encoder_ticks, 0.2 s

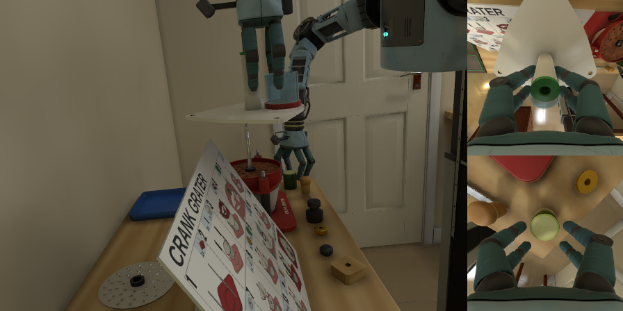R joints 76 65 -124 122 -128 52 -56, 325 -240 44, 7 6 -100, 61 -79 0, 54, tips 18 -35 131, 19 35 131, -19 32 130, -19 -32 130. L joints 97 59 -80 111 -81 103 -37, 435 238 370, 0 0 -100, -1 -100 0, 20, tips 18 18 130, 19 -18 131, -19 -30 131, -19 29 131. Torso joints 806. Base. Camera 485 810 414, 2 -96 -27, -99 1 -10
2918,2784,637,3437,596,2636,1413,54,18,-35,131,19,35,131,-19,32,130,-19,-32,130,3151,2723,1133,3312,1125,3220,1622,20,18,18,130,19,-18,131,-19,-30,131,-19,29,131,806,0,0,2048

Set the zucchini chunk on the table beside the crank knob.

2918,2784,637,3437,596,2636,1413,54,18,-35,131,19,36,131,-19,35,131,-19,-34,131,3151,2723,1133,3312,1125,3221,1622,5,18,0,123,19,12,115,-19,2,119,-19,-1,120,806,0,0,2048
